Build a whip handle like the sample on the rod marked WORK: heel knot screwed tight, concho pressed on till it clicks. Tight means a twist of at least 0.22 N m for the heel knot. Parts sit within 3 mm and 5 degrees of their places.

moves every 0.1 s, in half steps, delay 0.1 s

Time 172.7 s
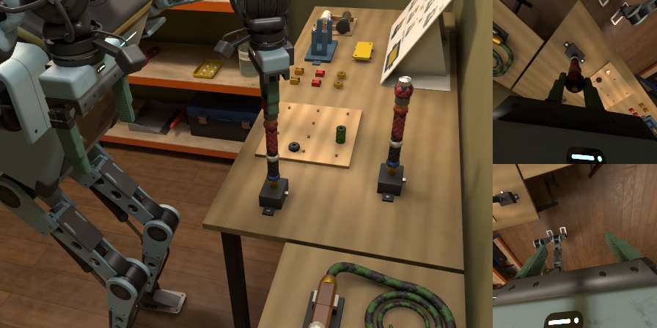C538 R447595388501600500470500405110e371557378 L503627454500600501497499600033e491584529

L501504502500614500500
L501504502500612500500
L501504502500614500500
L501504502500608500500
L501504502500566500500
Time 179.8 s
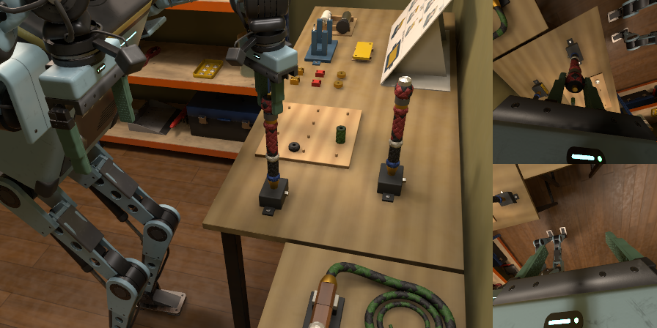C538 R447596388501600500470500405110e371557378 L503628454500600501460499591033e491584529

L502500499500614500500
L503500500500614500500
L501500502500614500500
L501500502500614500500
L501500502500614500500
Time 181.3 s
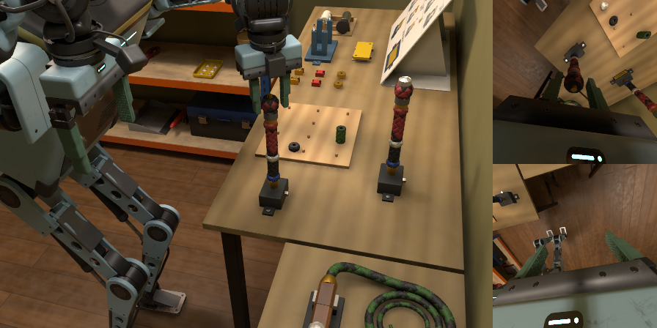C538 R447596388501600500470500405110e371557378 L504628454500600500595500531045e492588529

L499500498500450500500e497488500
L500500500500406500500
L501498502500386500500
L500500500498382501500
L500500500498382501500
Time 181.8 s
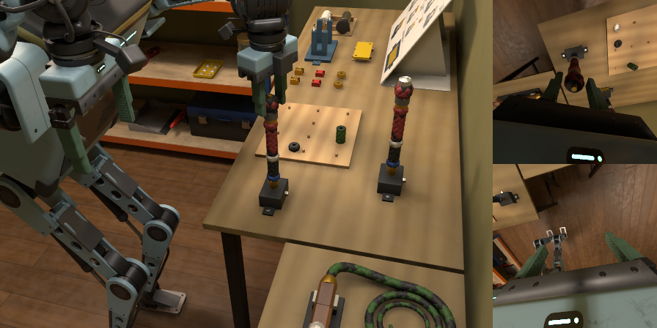C538 R447596388501600500470500405110e371557378 L504627454500600500554499584045e492586529

L500500500500380500500
L500500500500382500500
L499500498500382500500
L500500500498382501500e497484503
L500500500498382501500
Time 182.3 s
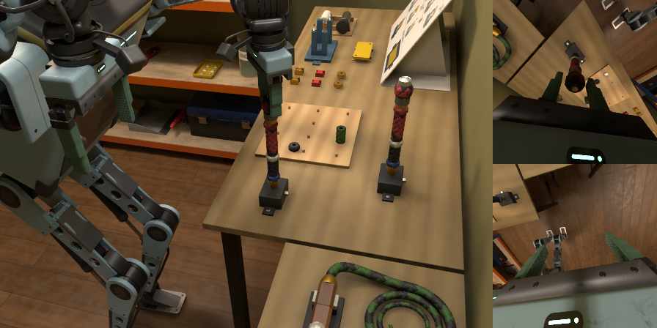C538 R447596388501600500470500405110e371557378 L503628454500600500448500585045e491583529

L500500500500382500500
L500500500500382500500
L500500500500382500500
L500500500500382500500
L500500500500382500500
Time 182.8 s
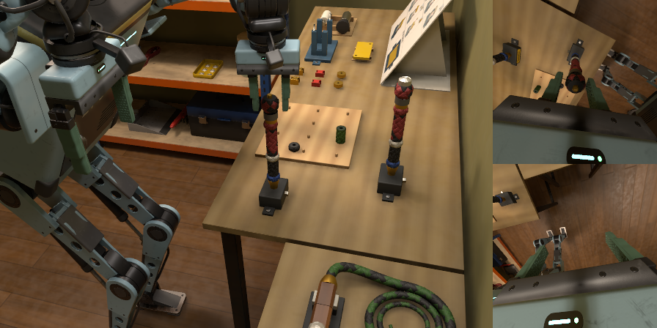C538 R447596388501600500470500405110e371557378 L504628454500600500400500492045e490580529

L500500500498382501500e494482502
L500500500498380501500
L500498500500382500500
L498500501500382500500
L499500498500382500500
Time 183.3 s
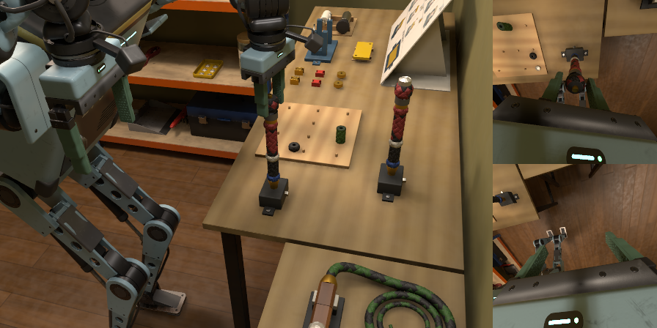C538 R447596388501600500470500405110e371557378 L504628454500600500462500407045e488576530

L500500500501380502500
L500500500500380500500e487478497
L500500500500382500500
L500500500500384500500
L500500500498382501500
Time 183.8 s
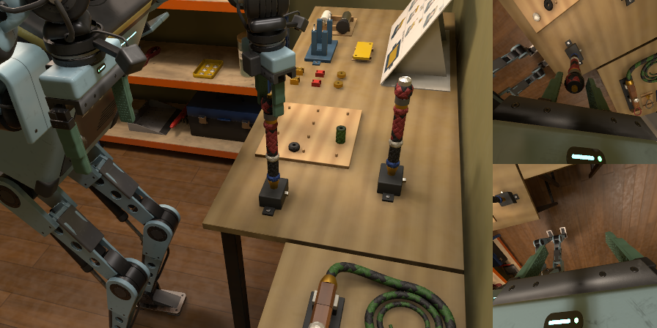C538 R447596388501600500470500405110e371557378 L503628454500600500566500425045e485571529

L500500500498390501500
L500500500500430500500
hold
L500500500500496500500
L500500500
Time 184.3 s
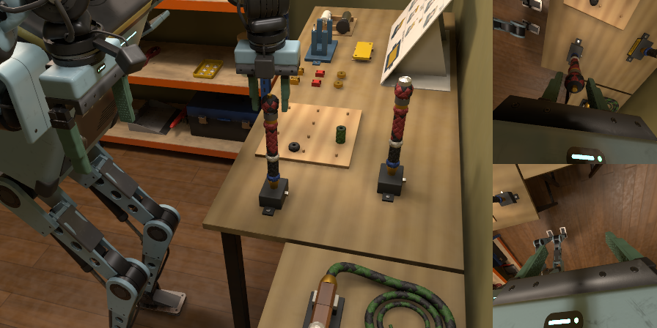C538 R447596388501600500470500405110e371557378 L504628454500600500598500480045e484569529

hold
L500500500500500500460
L500500500500500500460
L500500500500500500460
L502500499500500500466
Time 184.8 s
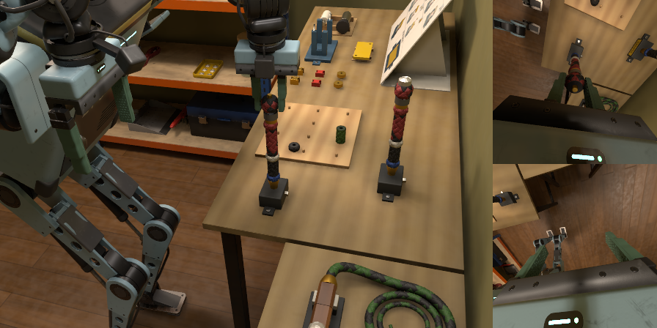C538 R447596388501600500470500405110e371557378 L503628454500600500598500480033e484569529

L502500499500508500500
L502500499500546500500
L502500499500588500500
L502500499500608500500
L502500499500610500500
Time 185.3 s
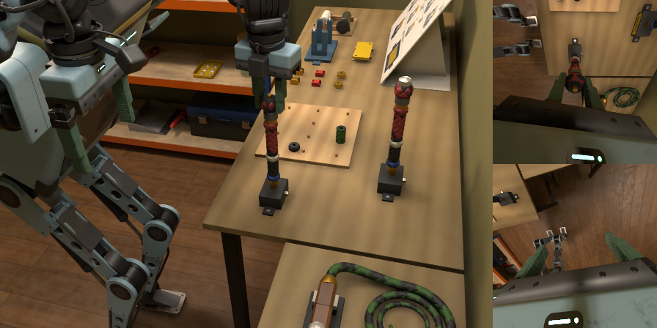C538 R447595388501600500470500405110e371557378 L503628454500600500574500432033e486571529

L502500499500610500500e505510503
L502500499499610498500
L502500499499610498500
L502500499499610498500
L502500499499612498500
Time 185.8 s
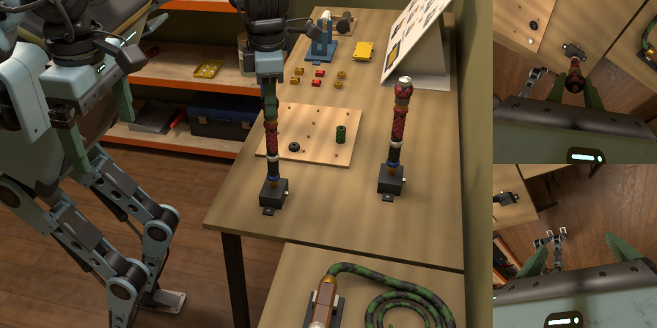C538 R447596388501600500470500405110e371557378 L503628454500600500480500402033e488575529

L502500499499610498500
L502500499499608498500
L503500500499610498500
L503500500499612498500
L503500500499610498500
